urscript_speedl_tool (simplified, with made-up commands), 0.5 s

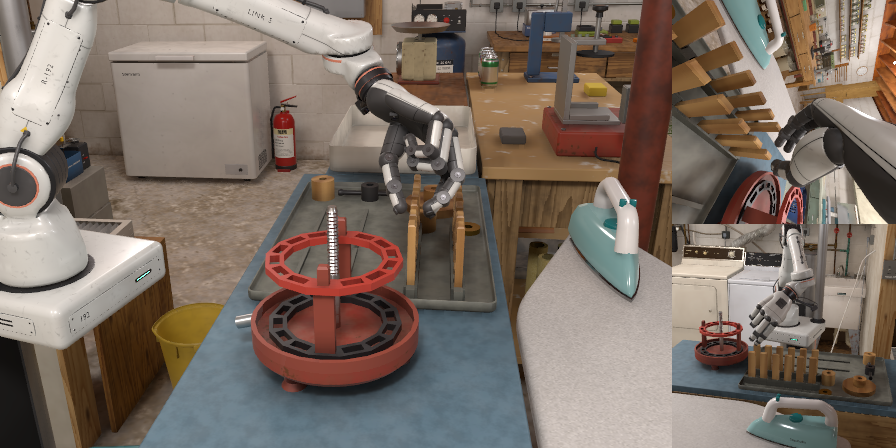R 115 372 990, -13 79 -60, 98 0 -22, 24, tips 22 44 177, 33 89 178, 9 89 178, -14 57 94, -30 56 84. Base. Camera 538, -1 38 93, 100 2 0

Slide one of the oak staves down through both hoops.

speedl(in_tool([0.003, 0.000, 0.006, 0.00, -0.01, -0.01]), a=5)
rq_move(210)
set_thumb([0.000, 0.000, 0.000])
set_index([0.000, 0.000, 0.000])
set_middle([0.000, 0.000, 0.000])
set_ring([0.000, 0.000, 0.000])
set_little([0.000, 0.000, 0.000])
set_base([0.000, 0.000, 0.000])
